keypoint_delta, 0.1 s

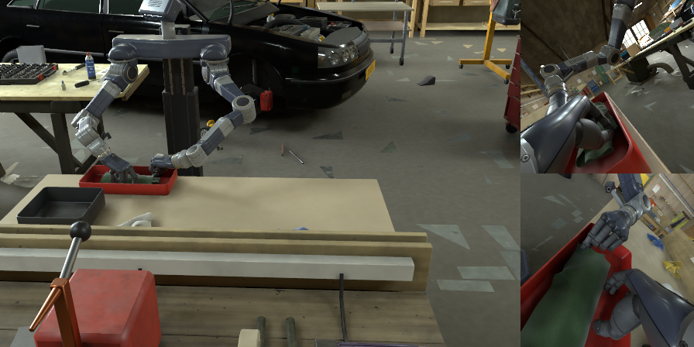R -551 899 1821, 0 100 0, 98 0 -18, 56, tips 15 11 124, 23 82 125, 7 82 125, -10 40 66, -22 39 60. L -444 894 1908, -49 85 22, 83 53 -19, 0, tips 13 -41 124, 18 -51 125, 6 -45 64, -10 -43 57, -22 -41 52. Base. Camera 1744, 0 43 90, 100 1 0

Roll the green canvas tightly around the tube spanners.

R501500500495499500504499498t500500500i500500500r500500500l500500500 L497495501513507497505504498t502510500i497488500m500501509r500503507l501501506 B500500500
